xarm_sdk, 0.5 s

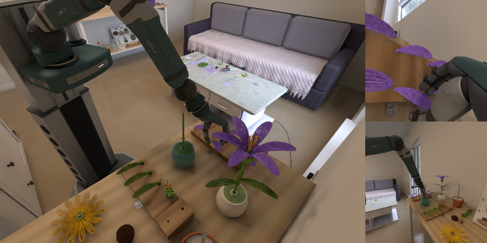R 704 86 909, 15 -26 -95, 87 49 0, 36, tips 15 21 124, 24 72 125, 7 72 125. Base. Camera 823 -403 1443, -35 66 -66, 88 47 -1
arm.set_servo_cartesian([703.7, 85.6, 909.0, 179.8, 17.4, 119.2])
arm.set_gripper_position(317)
arm.move_thumb(15.4, 21.5, 124.0)
arm.move_index(23.8, 72.4, 125.2)
arm.move_middle(6.6, 72.2, 125.4)
base.move(0.0, 0.0, 0.0)

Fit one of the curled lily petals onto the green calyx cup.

arm.set_servo_cartesian([703.8, 85.5, 909.0, 179.8, 17.4, 119.2])
arm.set_gripper_position(188)
arm.move_thumb(15.6, 28.9, 124.0)
arm.move_index(23.8, 64.5, 125.2)
arm.move_middle(6.6, 64.6, 125.4)
base.move(0.2, 0.0, 0.0)
